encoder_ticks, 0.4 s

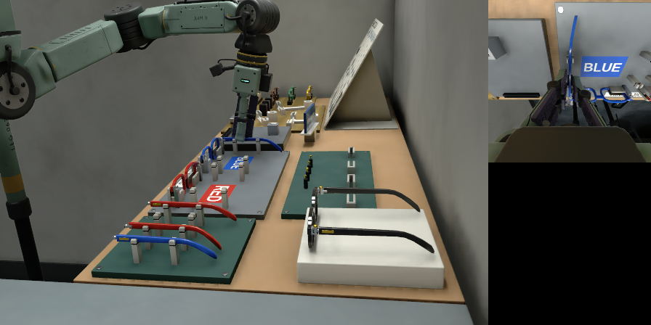R joints -72 105 89 97 -110 -100 -26, 659 195 858, -21 0 -98, 1 -100 0, 10. Torso joints 580. Camera 903 -825 1119, -22 93 -30, 98 21 -7
1234,3242,3057,3148,795,907,1751,10,580

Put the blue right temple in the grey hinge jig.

1236,3245,3052,3145,791,902,1750,16,580
